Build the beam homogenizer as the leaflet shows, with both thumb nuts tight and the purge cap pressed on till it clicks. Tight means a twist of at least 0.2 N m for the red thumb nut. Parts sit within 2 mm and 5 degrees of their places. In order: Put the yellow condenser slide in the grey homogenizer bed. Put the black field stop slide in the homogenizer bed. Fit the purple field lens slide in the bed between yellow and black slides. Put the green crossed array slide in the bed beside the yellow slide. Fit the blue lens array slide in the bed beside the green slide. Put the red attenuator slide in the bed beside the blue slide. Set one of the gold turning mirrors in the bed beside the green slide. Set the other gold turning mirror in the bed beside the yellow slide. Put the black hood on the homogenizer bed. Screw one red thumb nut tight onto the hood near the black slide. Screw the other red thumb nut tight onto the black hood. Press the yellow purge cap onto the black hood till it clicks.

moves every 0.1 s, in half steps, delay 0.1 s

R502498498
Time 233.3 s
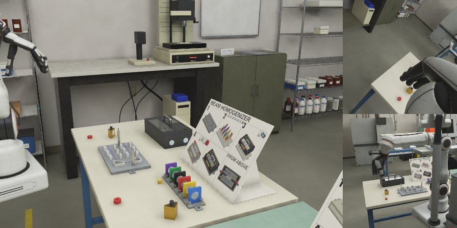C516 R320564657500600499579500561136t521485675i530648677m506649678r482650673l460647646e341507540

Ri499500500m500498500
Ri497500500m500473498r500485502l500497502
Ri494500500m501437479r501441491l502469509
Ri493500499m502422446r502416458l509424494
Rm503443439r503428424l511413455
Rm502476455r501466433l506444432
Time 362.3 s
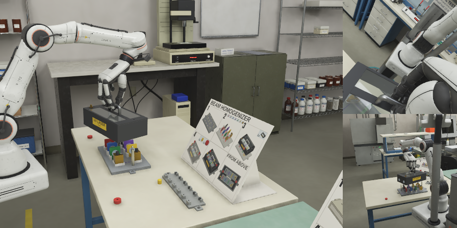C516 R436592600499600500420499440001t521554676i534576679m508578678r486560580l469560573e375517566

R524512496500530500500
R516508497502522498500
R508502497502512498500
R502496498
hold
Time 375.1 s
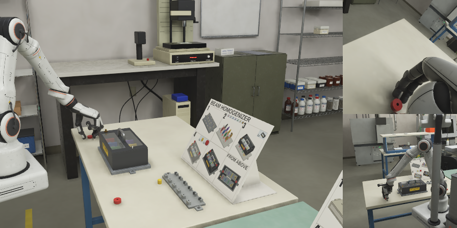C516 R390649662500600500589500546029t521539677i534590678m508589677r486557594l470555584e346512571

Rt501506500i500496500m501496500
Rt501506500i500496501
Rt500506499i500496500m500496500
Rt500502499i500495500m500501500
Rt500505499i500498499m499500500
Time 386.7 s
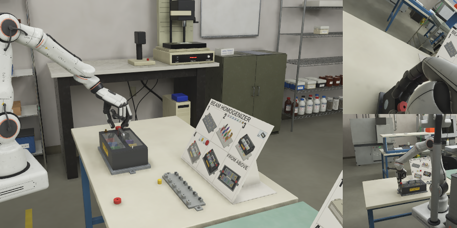C516 R432626633501600500600499503027t522543676i533590678m509594679r486557593l469556584e348508555

R502500450m500492498
R513500459m500493498
R522502477i499494499m500498500
R524500504i499494499m500501500
R522498528i500498500
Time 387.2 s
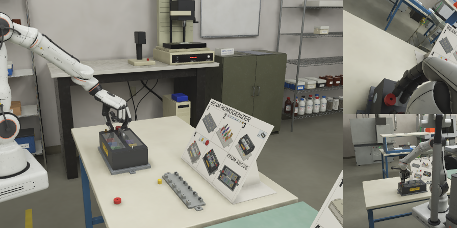C516 R433626624500600500600500503027t521543676i534593678m509589677r486557593l469556584e346507550

R509498539i500501500
R495498544t503502500
R483500537t506506500
R475500516
R473498490t501502500
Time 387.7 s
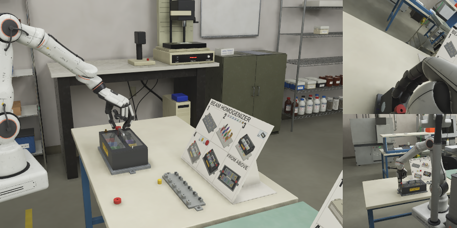C516 R435626633500600499600500503028t521541677i534591678m509591678r486557593l469556584e349508556

R480498469t499500500
R489500455t499499500
R501500452m499492498
R515500461m499492498
R524500478i499493499m500498500
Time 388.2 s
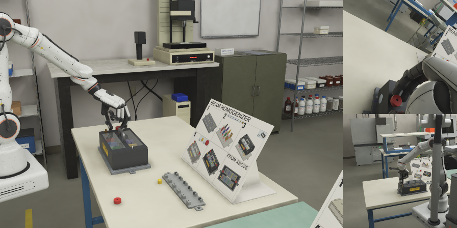C516 R432626627501600500600499504030t522543677i535596679m509592678r486557593l469556584e345507550

R524500502i499494499m500501500
R520498526i500498500
R509498539i500501500
R495498544
R483500537t505506499
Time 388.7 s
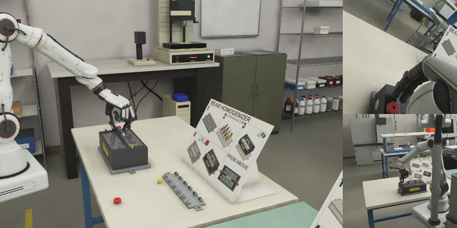C516 R436626628499600500600501503031t517537677i534589678m509590678r486557593l469556584e349508554

R475500516t504507499
R472498492t501502499
R478498468
R489500455t499499500
R502500450m500492498
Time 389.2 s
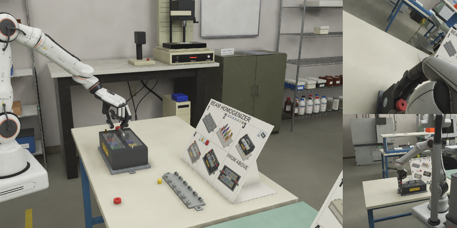C516 R431626631501600500600499503029t522543676i534591678m509597680r486557593l469556584e347507553

R515500461m500493498
R524500480i498493499m500498500
R521500493i499494499m500501500
R512498497i500498499
Ri500501500
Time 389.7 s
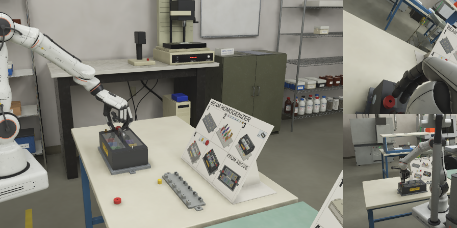C516 R434626624500600500600500503026t521542676i533590678m509589678r486557594l469556584e346507550

hold
hold
R505500518
R509500537
R501500544
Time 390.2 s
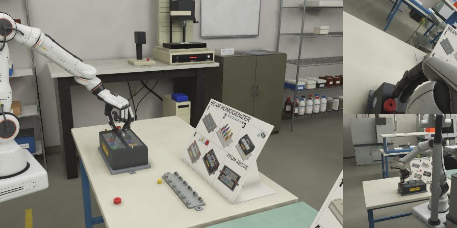C516 R436626627500600500600500503028t519541677i533590678m509591678r486557594l469556584e347507552

R489498541t505503500
R480498527t506506499
R474500504
R475500480t500501500
R483500461
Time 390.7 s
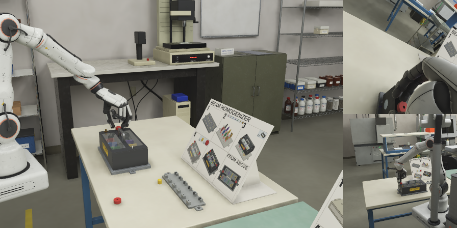C516 R432626633501600500600499503028t522543676i533590678m509594678r486557594l469556584e349508555

R495500452m499494499
R509500453m499491498
R518500467i499495499
R525500490i499493499m500499500
R523500518m500502500
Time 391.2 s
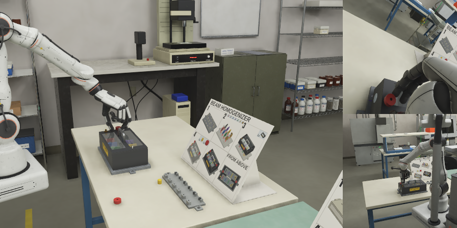C516 R434626624500600500600500503026t522542677i534591678m509589678r486557594l469556584e345507550

R516498535i500499500
R501498542i500501500
R489498541
R480498527t505506499i500501500
R474500504
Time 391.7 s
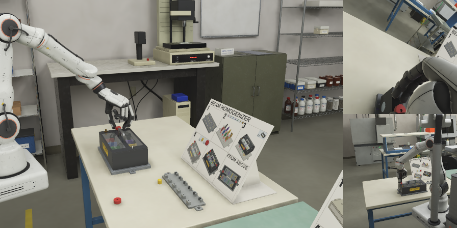C516 R435626633500600500600500503028t521541677i533590678m509591678r486557594l469556584e349508556

R475498478t500501500
R483498461t499500500
R495500452m500494499
R509500455m500491498
R520502467i499495499
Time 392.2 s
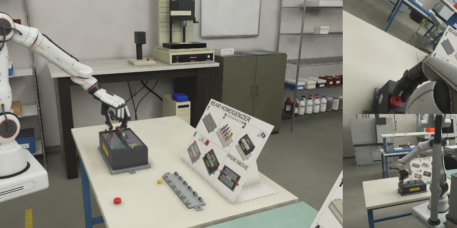C516 R432626627501600500600499504030t521543677i535596679m509592678r486557594l469556584e346507551

R525500490i499493499m500499500
R521500516m500502500
R516498535i500499500
R501500542t501500500i500501500
R489498541
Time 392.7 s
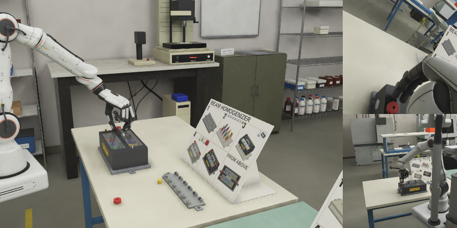C516 R436626629500600500600500503031t517537677i534589678m509591678r486557594l469556584e348508553

R480498527t506506499
R474500504i500501500
R475498478t500501500
R483498461t499500500
R495500452m499494499
